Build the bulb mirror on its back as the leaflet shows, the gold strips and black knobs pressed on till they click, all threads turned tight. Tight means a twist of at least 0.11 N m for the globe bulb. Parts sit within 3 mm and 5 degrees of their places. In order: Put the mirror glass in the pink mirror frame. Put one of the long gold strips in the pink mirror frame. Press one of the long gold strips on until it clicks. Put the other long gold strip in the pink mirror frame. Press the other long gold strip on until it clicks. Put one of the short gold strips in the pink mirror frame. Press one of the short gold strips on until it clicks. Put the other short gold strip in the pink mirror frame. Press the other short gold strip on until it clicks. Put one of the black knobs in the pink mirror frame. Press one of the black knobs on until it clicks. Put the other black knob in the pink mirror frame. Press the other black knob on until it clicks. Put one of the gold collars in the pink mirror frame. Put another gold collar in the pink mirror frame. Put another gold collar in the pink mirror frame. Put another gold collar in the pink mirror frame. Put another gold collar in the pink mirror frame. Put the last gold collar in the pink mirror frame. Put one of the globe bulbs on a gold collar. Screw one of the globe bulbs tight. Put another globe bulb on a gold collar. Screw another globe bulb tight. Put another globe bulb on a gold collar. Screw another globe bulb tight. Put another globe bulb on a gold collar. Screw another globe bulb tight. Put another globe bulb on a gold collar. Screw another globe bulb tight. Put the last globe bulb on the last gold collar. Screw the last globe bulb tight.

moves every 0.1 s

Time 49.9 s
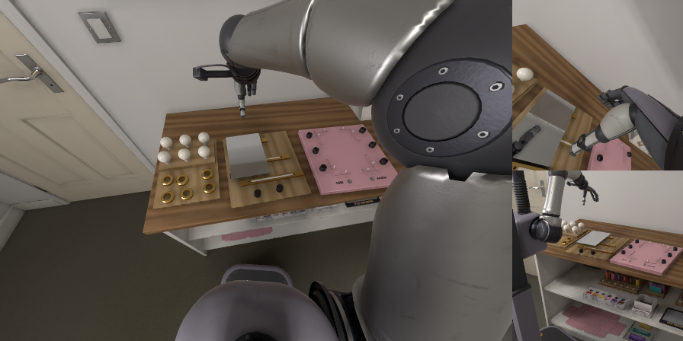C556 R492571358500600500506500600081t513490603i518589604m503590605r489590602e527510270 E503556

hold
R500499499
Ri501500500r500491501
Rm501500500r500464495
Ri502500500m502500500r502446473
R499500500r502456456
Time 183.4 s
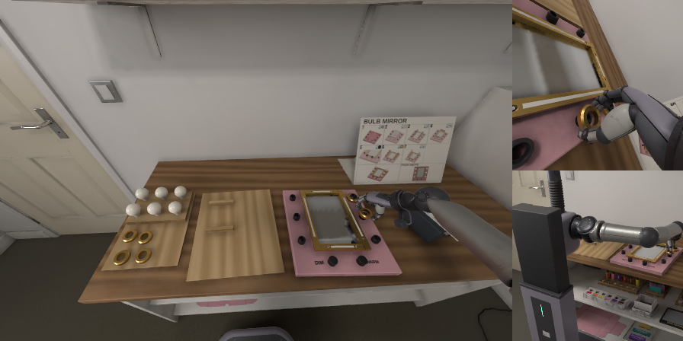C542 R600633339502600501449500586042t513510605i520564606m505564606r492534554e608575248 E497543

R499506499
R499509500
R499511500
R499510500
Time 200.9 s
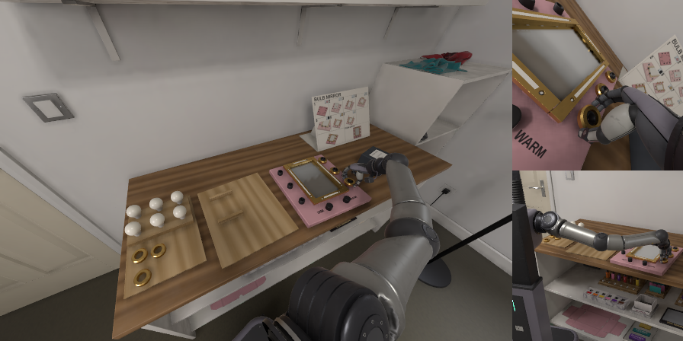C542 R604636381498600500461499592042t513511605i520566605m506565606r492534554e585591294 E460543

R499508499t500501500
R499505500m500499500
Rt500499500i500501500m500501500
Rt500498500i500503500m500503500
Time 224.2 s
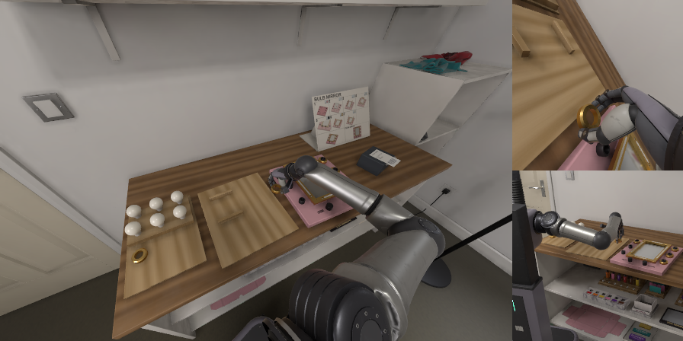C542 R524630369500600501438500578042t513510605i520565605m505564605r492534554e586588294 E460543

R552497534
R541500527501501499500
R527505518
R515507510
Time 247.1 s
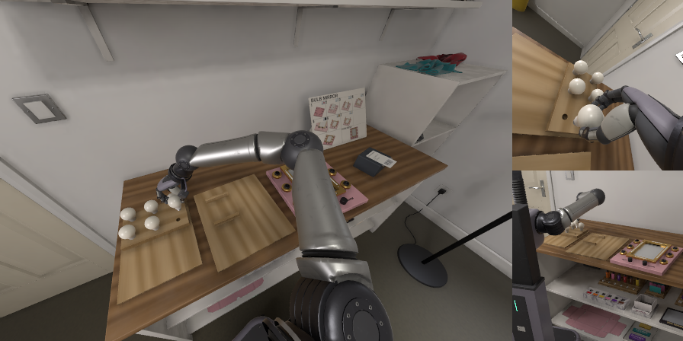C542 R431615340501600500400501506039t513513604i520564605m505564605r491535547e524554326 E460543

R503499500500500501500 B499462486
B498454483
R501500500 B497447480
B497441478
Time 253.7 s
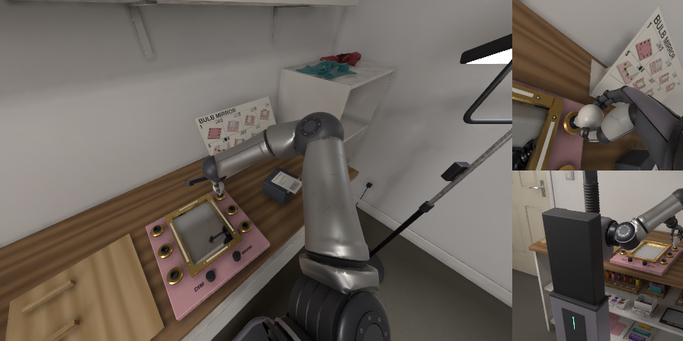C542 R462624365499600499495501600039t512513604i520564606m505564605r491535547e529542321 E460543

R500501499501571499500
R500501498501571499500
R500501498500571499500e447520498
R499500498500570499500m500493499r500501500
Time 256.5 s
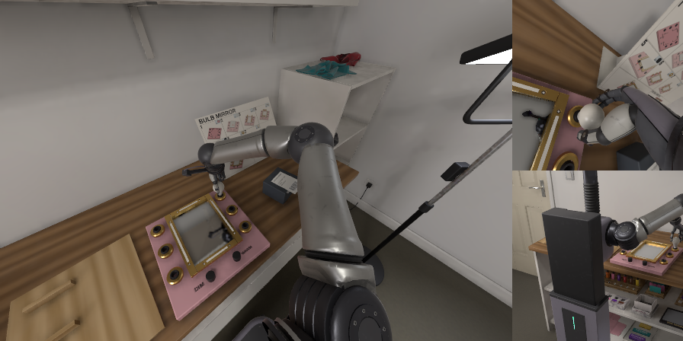C543 R462625364509596475479526594051t512507605i520570606m505571606r492534555e527548324 E460543

R497499499492430495500
R497499499494430494500e504521507
R497499498495430493500
R497500497497430492500
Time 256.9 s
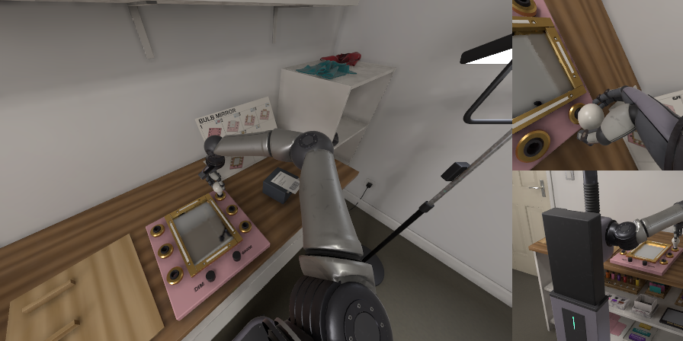C543 R462625364533593485422536550051t512507605i520570606m505571606r492534555e530554326 E460543

R497500495498429491500e486516505
R498500494500429491500e485514504
R499499494501429491500e487511502
R501499494502430494500e492509502
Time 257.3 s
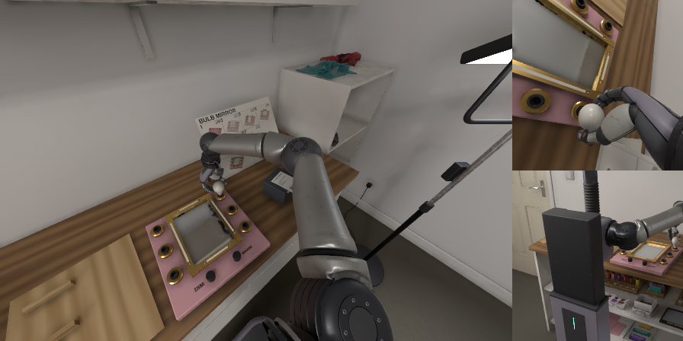C543 R462625364543589516413545481051t512507605i520570606m505571606r492534556e526559327 E460543

R502499495502430497500e497509502
R503499495501430499500
R505499496501430500500
R505499497501430500500
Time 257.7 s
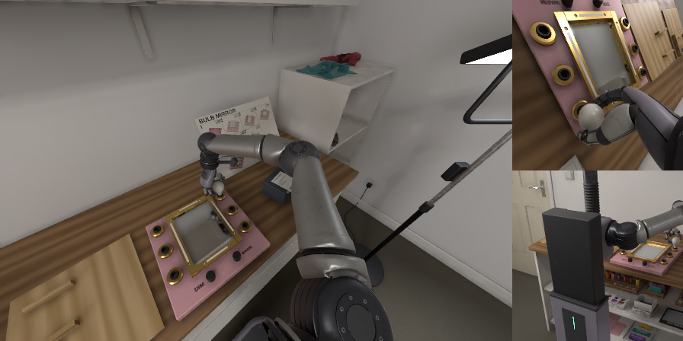C543 R463625364520588543452547426051t512507605i520570606m505571606r492534556e525561328 E460543

R504499498500430500500
R504499499500430500500e501507501
R504499500500432500500t500504500i500497500m500496500
R504499500500439500500t500507500i500493500m500492500
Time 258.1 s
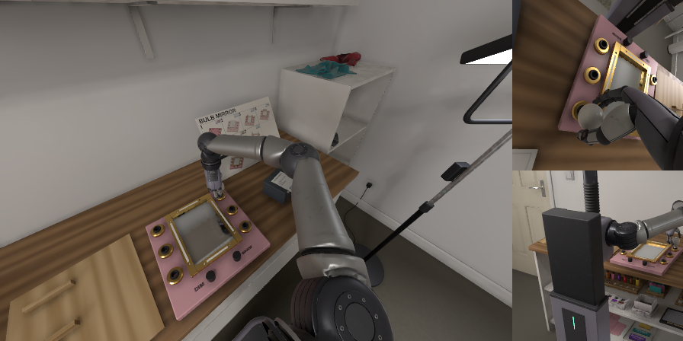C543 R463625364484588545517547414047t512509605i520569606m505569606r492534556e526563328 E460543

R503499501500450500500t500505500i499498500m500497500r500500499
R502499500500468500500t501510499i499496499m500496499r500500498
R501499500500488500500t501514498i499494499m500494498r500500497
R499500498500519500500
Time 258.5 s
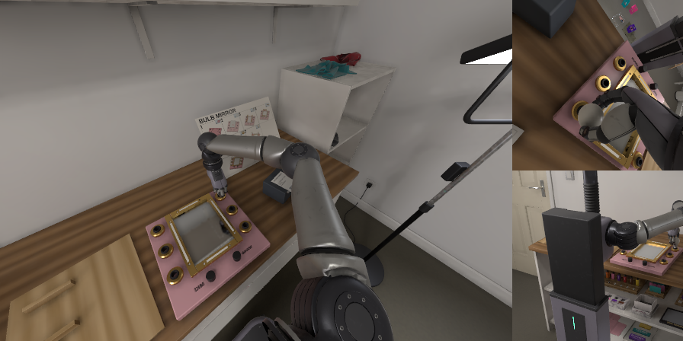C543 R463625364470588537544547424040t513514604i520567605m505566605r492534553e526563328 E460543

R497500497500547500500t500514498i500491499m500491498r500500498e501500500
R495500497500566500500t501514497r500500498
R494500498500574500500r500500498
R494499499500577500500t502515497r500500498e500496499
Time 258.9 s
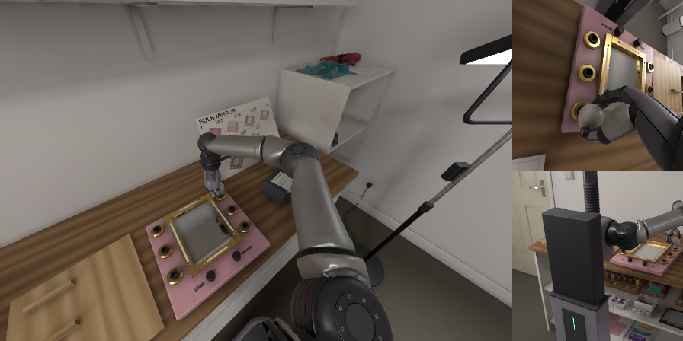C542 R463625364501588548485547413039t511514604i520566605m506566605r492534551e525563328 E460543

R494499500500578500500e500496499
R494499502500579500500t503515498r500500498e498495499
R495499503500578500500e496493499
R496499504500578500500e496491498
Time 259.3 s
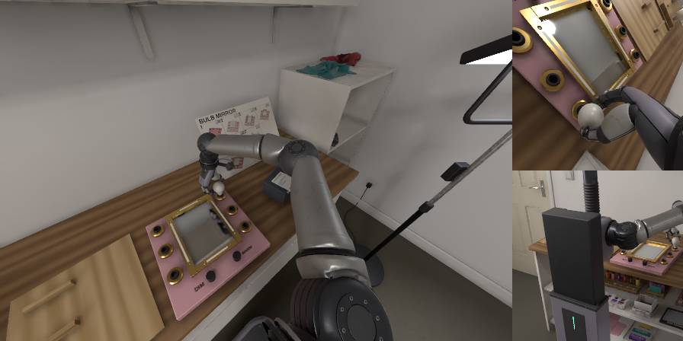C543 R462625364538588530424548456039t513514604i521566605m506566605r492534549e525561328 E460543

R497500504500578500500r500501499e497490497
R499500504500579500500e496489497
R500500505500579500500e496489497
R501500504500579500500e496490497
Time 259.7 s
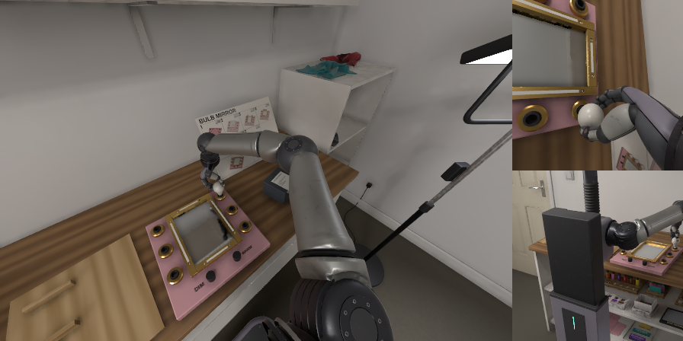C543 R462625365547587490418548531039t513514604i521566605m506566605r492535548e523558327 E460543

R502499504500578500500r500501499
R503499503501578500500
R504499503501578500500
R505499501501579500500e496489496
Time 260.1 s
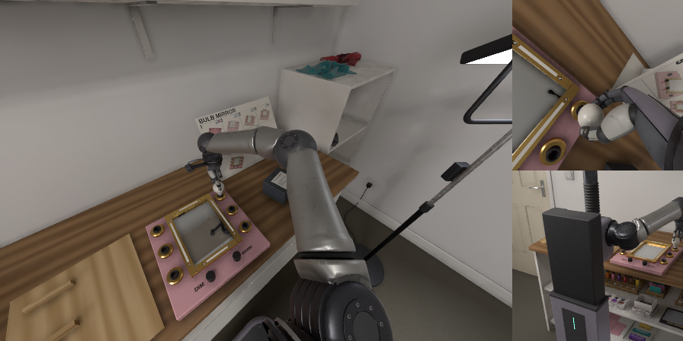C543 R462625365523587457471548583039t513514605i521565605m506566605r492536547e521554326 E460543

R505500500500579500500e495492497
R506500499500579500500e495492497
R505499498500578499500e495494497
R505499497500578499500
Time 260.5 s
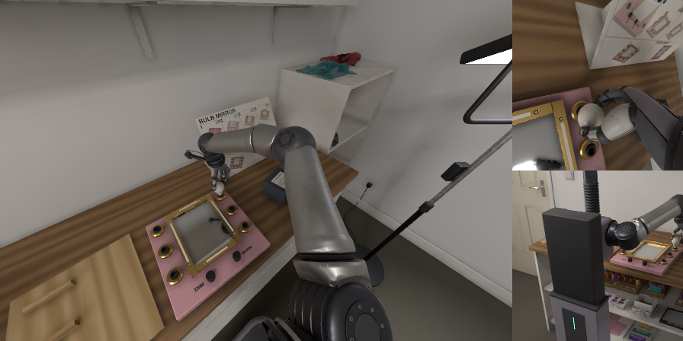C543 R463625365481587455545548575039t513514605i521565605m506566605r492536547e519551325 E460543

R504500496500578499500
R503500495500578499500
R502499494500577499500t501512498i499494499m499494499e495494497
R501499494500569499500t500504500i500498500m500498500e497496498
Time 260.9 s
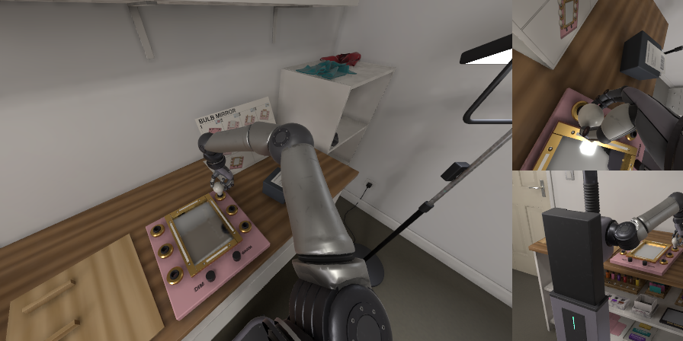C543 R463625365454588485587548514039t512514605i520566605m505566605r492536547e517549324 E460543

R501499495500557499500t500499500i500501500m500501500e498498499
R500499496500537499500t500498500i500502500m500502500
R500500497500520500500t501497500i500503500m500503500
Rt501496500i500504500m500504500
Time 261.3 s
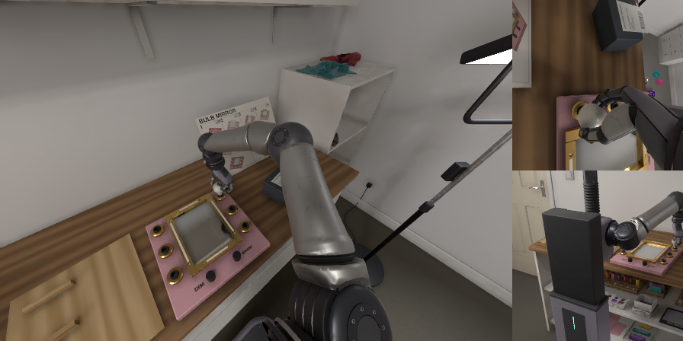C543 R463625364452588504585547477045t512511605i521568605m505569605r492536547e517548323 E460543

R500499499t501496500m500503500
Rt500497500r500499504
Rt500499500i499500500
R500499500501486500500r500499505
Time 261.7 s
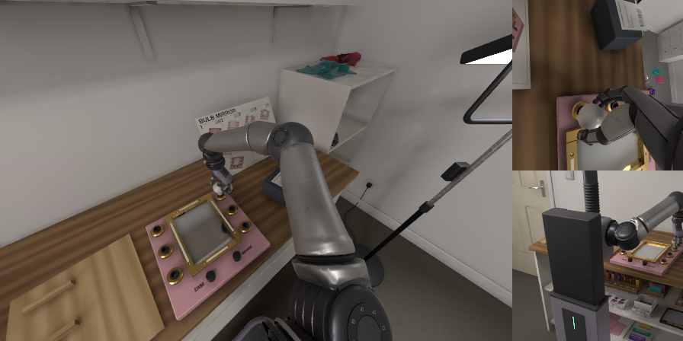C543 R463625364452588505585547477050t513508605i520571605m505571605r492535551e517548323 E460543

R499499502501463500500r500499505
R499499503500442500500e503505502
R498499504500429500500
R497499504500424500500r500500501
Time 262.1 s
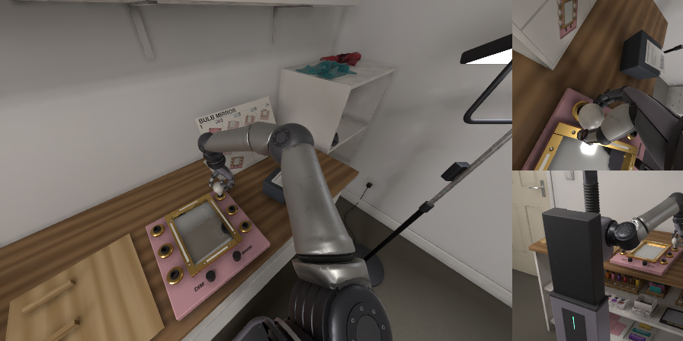C543 R463625365458588476582548531050t513508605i520570605m505571605r492534555e518549324 E460543

R496499503501423500500e506507504
R495499502501422500500e507508504
R495499501501422500500e507508504
R495500500500422500500e506508503
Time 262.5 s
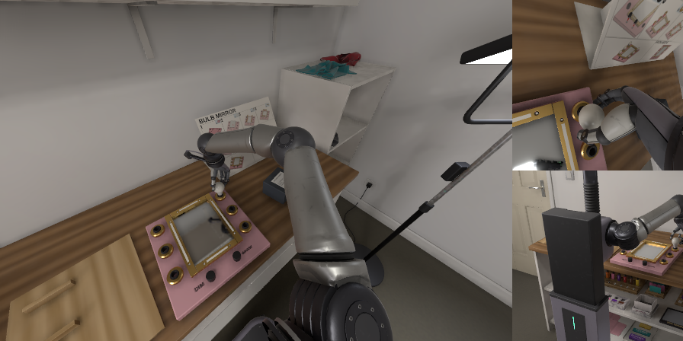C543 R462626365491588453529548583050t513508605i520570605m505571605r492534555e519551325 E460543

R495499498500422500500e507508503
R495499497500422500500e507510504
R495499496500422500500e506511504
R496499496500422501500e507511504
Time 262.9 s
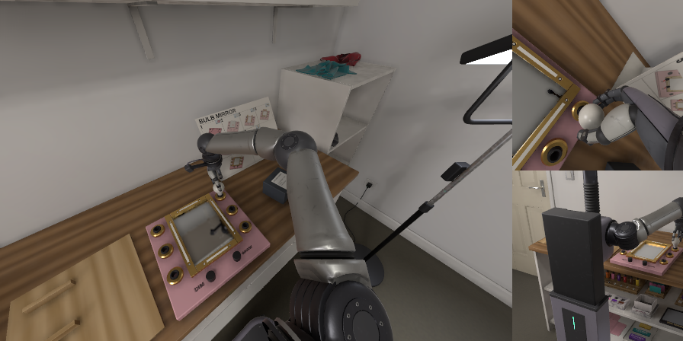C543 R462626365531587462455548575050t513508605i520570605m505571605r492534555e521554326 E460543

R497499495500422501500e508511503
R498499494501422501500e508510503
R499499493501422501500e507511503
R500498493501422501500e507511503
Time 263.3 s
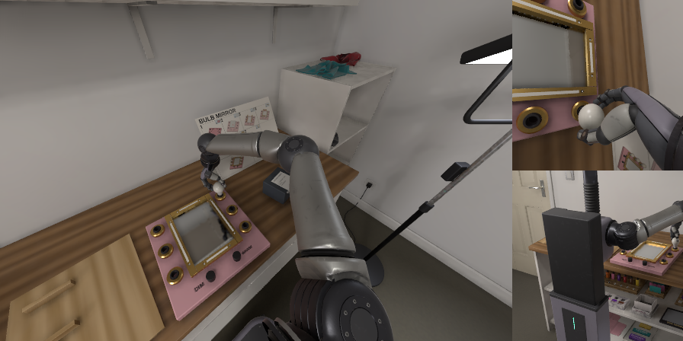C543 R462625364548588499413547514050t513508605i520570605m505571605r492534555e523557327 E460543

R501499494500422500500e506512502
R502499494500422500500e504511502
R503499495500422500500e503511502
R504499496500422500500
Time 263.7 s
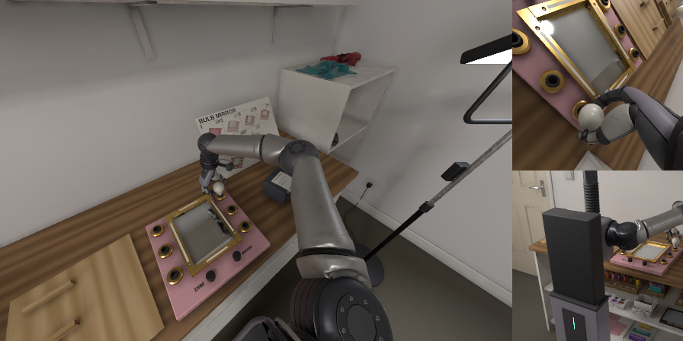C543 R462625364531588536434547442050t513508605i520570605m505571605r492534555e525561328 E460543

R505499497500422501500
R505499498500422501500
R505499498500422501500
R504499499500427500500t500508500i500492500m500491500e500505501
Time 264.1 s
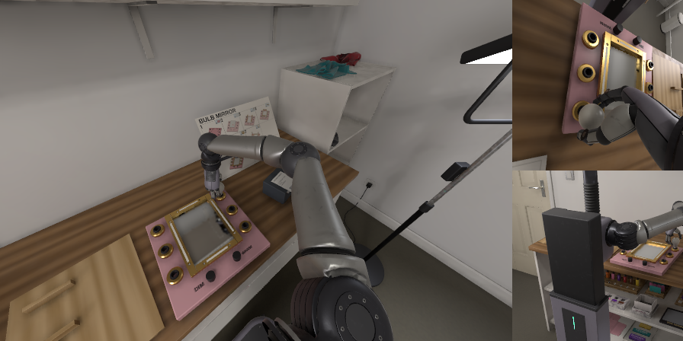C543 R463625364492588547502547412050t513508605i520570605m505571605r492534555e526563328 E460543

R504499500500436500500t500502500i500499500m500499500
R503499500500453500500t500508499i500497499m500497499r500500499
Rt500500499i500499500m500499500r500500501
R500500499500502500500t500506499i500496499m500495499r500500499
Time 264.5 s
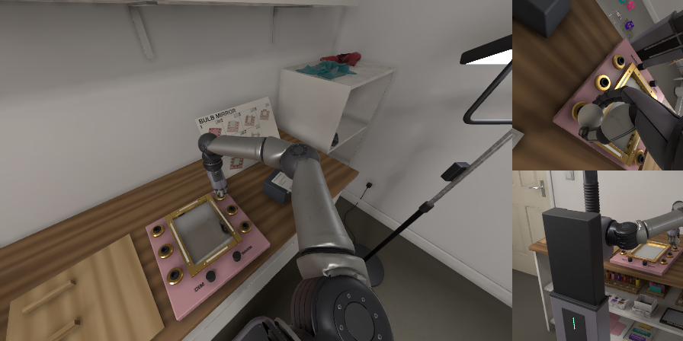C543 R463626364471588537543547423042t513512604i520567605m505567605r492534555e526564328 E460543

R497500498501534500500t500511499i500493500m500493499r500500498
R495500497501558500500t500515498i499492499m500492498e500499500
R494499498500571500500t501514498r500500498e501498499
R494500499500576500500t502515497i499492499m500491498r500500498e499499500
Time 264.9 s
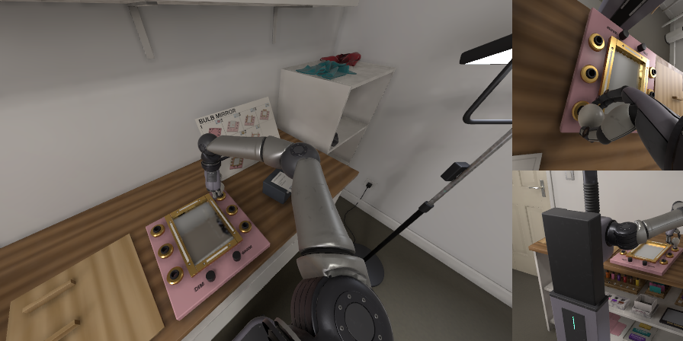C542 R463626364497588548491547412039t512514604i520565605m505566605r492534553e526563328 E460543

R494499500500578500500r500500498
R494499501500579500500t502515498r500500498
R495500502500579500500r500500498
R496500503500578500500e497491498
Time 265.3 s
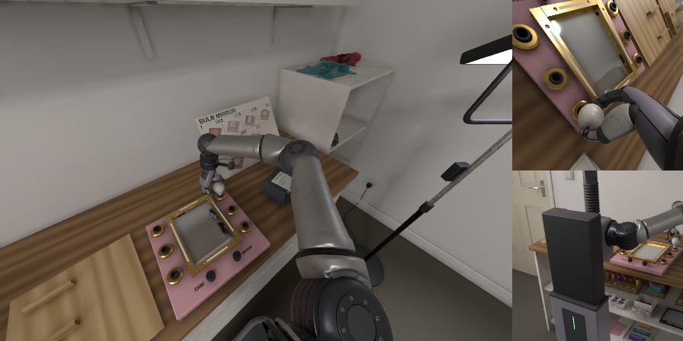C542 R462626364536588532427548451039t513514604i520565605m506566605r492534550e525561328 E460543

R497500504500578500500r500500498e497492498
R498500505500578500500e497493498
R499500505500578501500
R501500505500579500500r500501499
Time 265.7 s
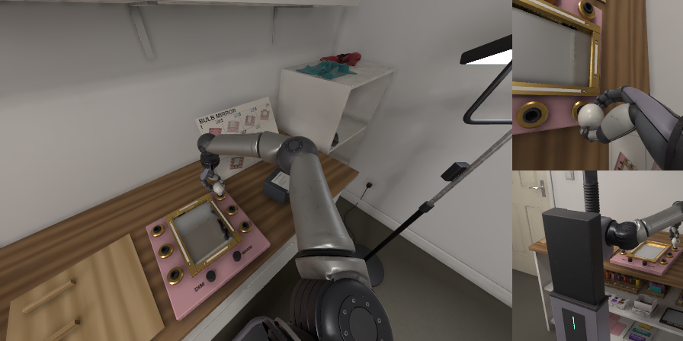C542 R462626364548588493415548524039t513514604i520565605m506565605r492534549e523558327 E460543

R502500505500579500500
R503500504500579500500e495490497
R504500503501578500500
R505500502501578500500r500501499
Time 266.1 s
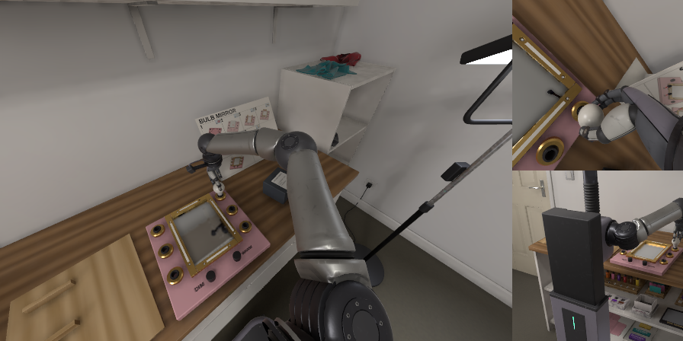C543 R462626365525588459465548580039t513514605i520565605m506565605r492535548e521555326 E460543

R506500500500578499500
R506500499500579499500e495493497
R506499498500579500500
R505500497500578500500
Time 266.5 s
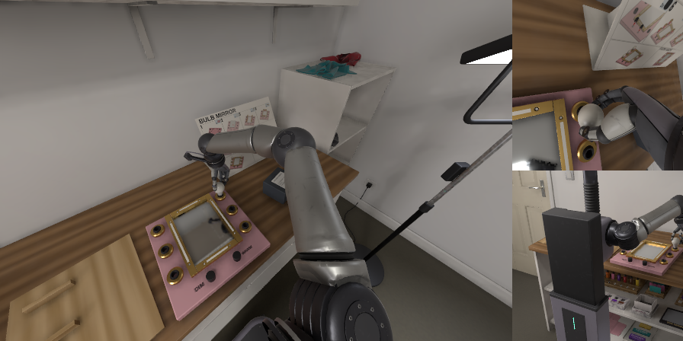C543 R463626365485587454540548578039t513514605i520565605m506565605r492536547e520552325 E460543

R505500495500578499500
R504499494500578499500e495494497
R503499494500578499500e496495498
R502500494500573499500t501508499i499496500m500496500e497496498
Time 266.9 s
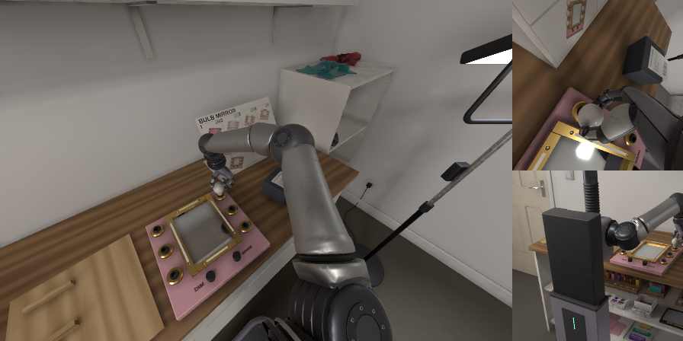C543 R463626364455588482586548520039t513514605i520565605m506565605r492536547e518549324 E460543

R501500494500564499500t499500500i500499500m500499500e496496498
R500500495500548499500t500498500i500501500m500501500e497497498
R499500497500528500500t500497500i500503500m500503500
R499499498500513500500t500497500i500504500m500504500
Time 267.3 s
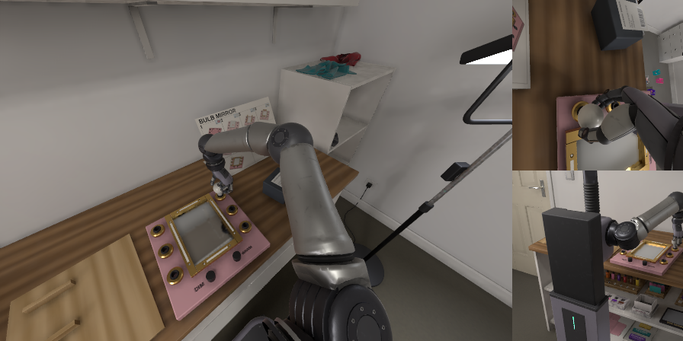C543 R463626364452588506585547476044t513511605i520567605m506568605r492536547e517548323 E460543

Rt500497500i500504500m500504500
Rm500502500r500499503
Rr500499504
R500499499500496500500r500499504
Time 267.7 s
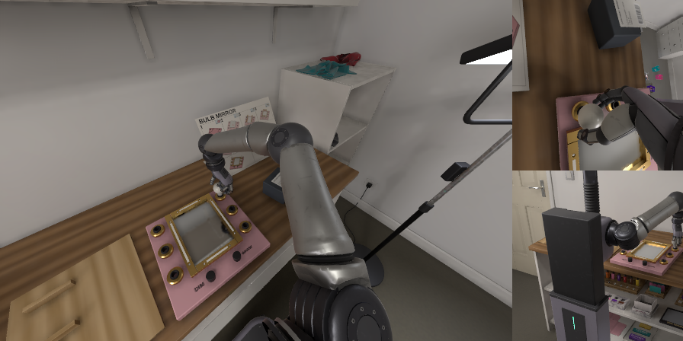C543 R463626364453588507584547474049t513508605i520570605m506570605r492535550e517548323 E460543

R500499501500475500500r500499505
R499499503500452500500r500499504
R499499504501434500500r500499503e505506503
R498499504501425500500r500500502e506506503
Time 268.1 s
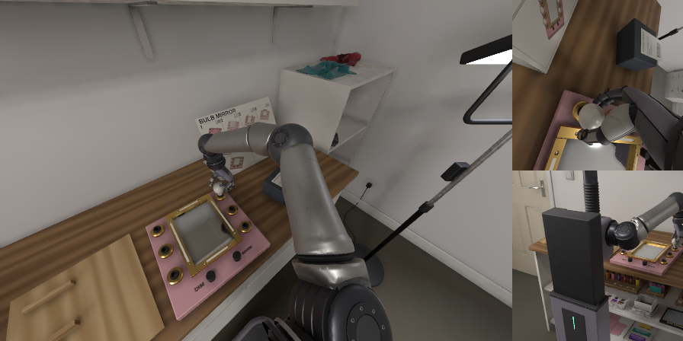C543 R463626365455588482586547519050t513508605i520571605m506570605r492534555e517549324 E460543

R497499503500422500500e507509504
R496499503500422500500
R495499502500422500500
R495499501500422501500
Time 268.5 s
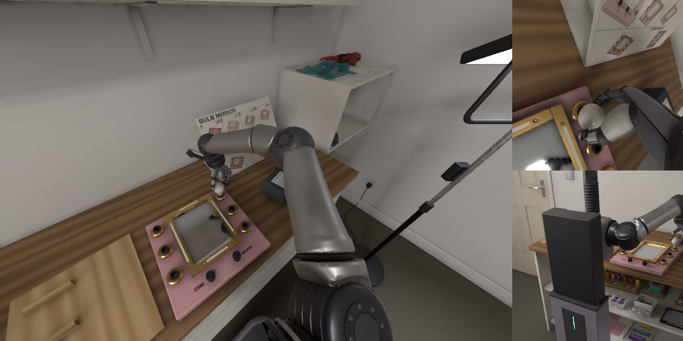C543 R463626365485588454540548578050t513508605i520571605m506570605r492534556e519551325 E460543

R494499499500421501500e508508503
R495499498501421501500e507510505
R495499497501421500500e508511504
R495499496501422500500e507511504
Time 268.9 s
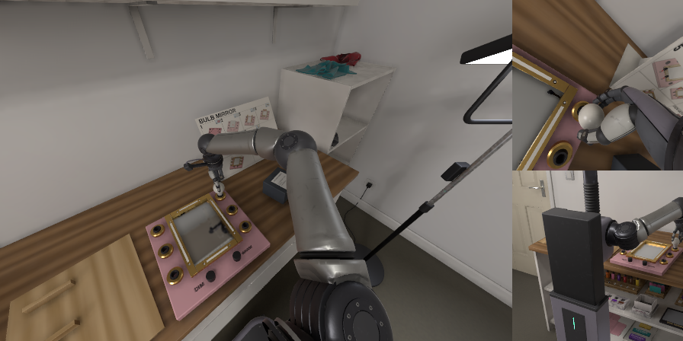C543 R462626365525588459465548580050t513508605i520571605m506570605r492534556e521554326 E460543

R496499495501422500500e506511504
R497499494500422500500e507511503
R498499494500421501500e507512503
R499499493500421501500e506512503
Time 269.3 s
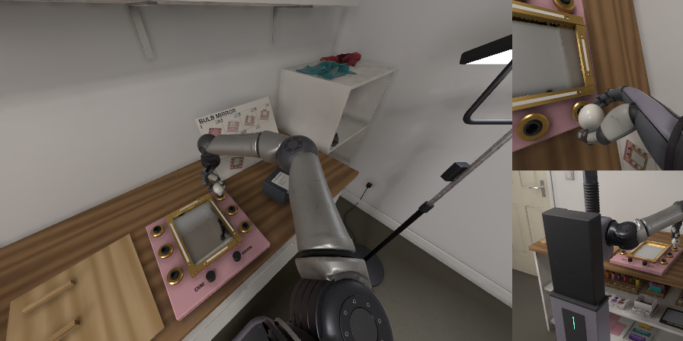C543 R462626364547588493415548524050t513508605i520571605m506570605r492534556e523558327 E460543

R501499494500421501500e507511502
R502499494501422500500e505510502
R503499494501422500500e505510502
R504499495501422500500
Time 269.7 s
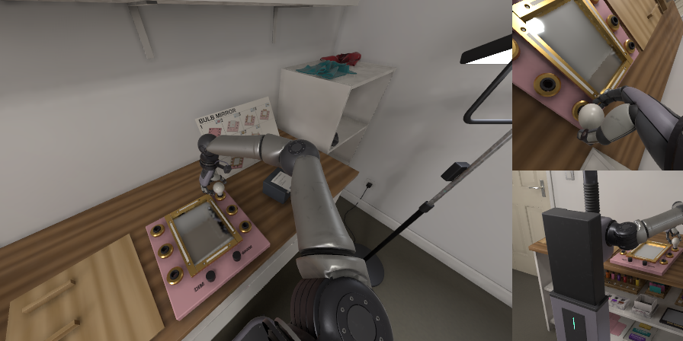C543 R462626364535588532427547451050t513508605i520571605m506570605r492534556e525561328 E460543

R504499496500421500500
R505499497500421500500
R505499498500421500500e502507501
R505499499500423500500t500504500i500496500m499496500
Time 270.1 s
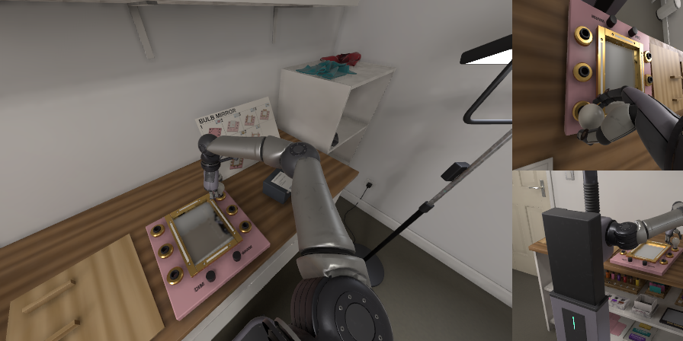C543 R463626364497588548492547412050t513508605i520570605m506570605r492534556e526563328 E460543

R504499500500432500500t500510500i500495500m499495500
R503499500500444500500t500505500i500495500m500495500
R502499500500464500500t500504500i500495500m500498500
R501499499500486500500i499499500
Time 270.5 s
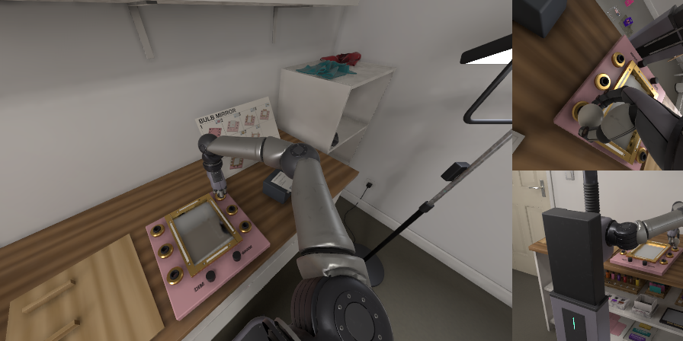C543 R463626364471588538541547422041t513512605i521566605m505567605r492534556e526564328 E460543

R499499498500517500500t500509499i499497500m500496499r500500498
R496500498500543500500t500515497i499494499m500493498e500501500
R495500497500561500500t501516497i499493499r500500497e500500500
R494500498500569500500t501516497i499492499m500492498e499499500
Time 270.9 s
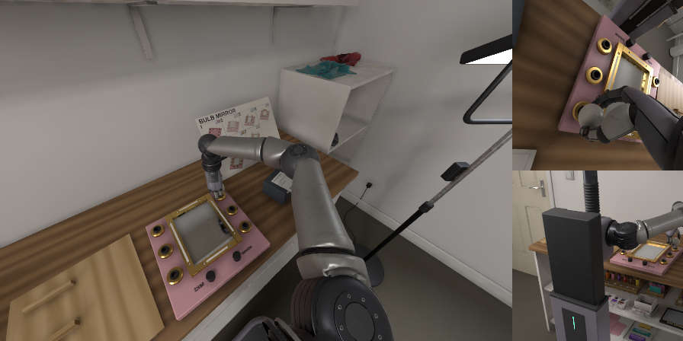C543 R463626364491588547503547412039t513514604i520566605m505566605r492534553e526564328 E460543

R494500499500572500500i499492499r500500498e499496499
R494500500500573500500r500500498e499496499
R494500501500573500500r500500498e498495499
R495499502500573500500e498494499
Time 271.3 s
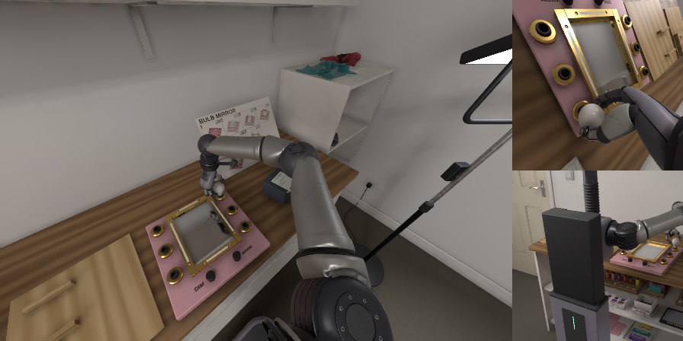C542 R462626364528588539439548437039t512514604i520566605m505566605r492534551e525562328 E460543

R496499503500573500500r500500498
R497500504500573501500
R498500504500573501500
R499500505500573500500r500501498e497491497
